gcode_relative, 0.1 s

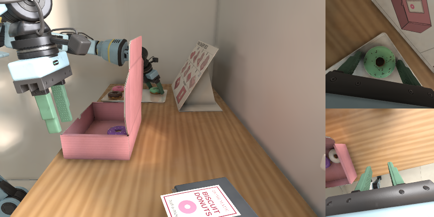R 529 -314 190, 14 0 -99, -5 -100 0, 40. L 706 484 21, 38 26 -89, 60 -80 2, 88. Base. Camera 714 -726 368, 2 94 -35, 100 -2 0

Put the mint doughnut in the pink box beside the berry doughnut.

T2 G91 G1 X0.0 Y0.2 Z0.4 A0.0 B0.0 C0.0 S68.2
